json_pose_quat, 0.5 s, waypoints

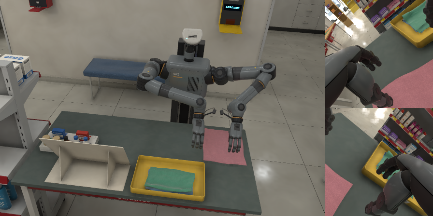R 514 131 118, 2 0 -100, 100 5 2, 73, tips 16 2 124, 28 91 124, 6 91 124, -17 91 121. L 504 312 118, 3 -1 -100, -100 -6 -3, 73, tips 17 -2 124, 28 -91 125, 6 -91 125, -17 -92 121. Base. Camera 1846 94 1200, -83 -12 -55, -17 98 4
{"right": {"position": [0.514, 0.131, 0.118], "rotation": [0.007, 0.689, 0.725, 0.008], "gripper": 0.073, "thumb": [0.016, 0.002, 0.124], "index": [0.028, 0.091, 0.124], "middle": [0.006, 0.091, 0.124], "ring": [-0.017, 0.091, 0.121]}, "left": {"position": [0.504, 0.312, 0.118], "rotation": [0.004, -0.728, 0.686, -0.014], "gripper": 0.073, "thumb": [0.017, -0.002, 0.124], "index": [0.028, -0.091, 0.125], "middle": [0.006, -0.091, 0.125], "ring": [-0.017, -0.092, 0.121]}, "base": [0.000, 0.000, 0.000]}

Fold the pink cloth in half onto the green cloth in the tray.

{"right": {"position": [0.411, 0.184, 0.065], "rotation": [0.006, 0.688, 0.725, 0.006], "thumb": [0.017, 0.002, 0.124], "index": [0.027, 0.091, 0.124], "middle": [0.006, 0.092, 0.124], "ring": [-0.016, 0.091, 0.121]}, "left": {"position": [0.400, 0.366, 0.066], "rotation": [-0.002, -0.726, 0.688, -0.008], "index": [0.027, -0.091, 0.125], "middle": [0.006, -0.092, 0.125], "ring": [-0.016, -0.092, 0.121]}}
